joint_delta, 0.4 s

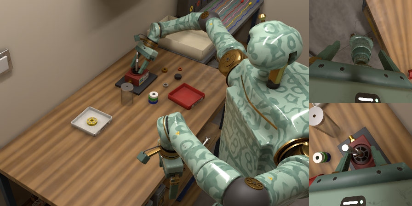R joints 49 98 -80 62 -38 62 -107, 342 -694 84, 53 25 -81, 42 -91 0, 57. L joints 124 31 -106 115 138 -94 108, 399 101 237, 0 0 -100, 0 -100 0, 110. Torso joints 334. Base. Camera 628 762 1118, -20 -74 -64, -97 22 4

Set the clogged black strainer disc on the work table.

R500501499503501497501475 B500500500
